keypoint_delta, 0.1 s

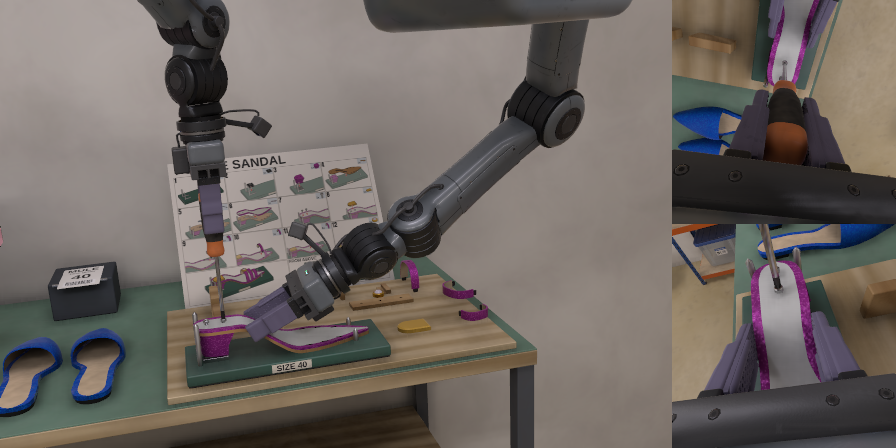R -153 426 1056, -88 45 -15, -17 0 99, 50. L -200 261 1051, 0 100 0, 24 0 -97, 30. Base. Camera 504, -2 25 97, 100 7 0

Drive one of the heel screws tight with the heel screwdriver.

R500500500500500503501500495 L500495500509500512491500488 B500500500
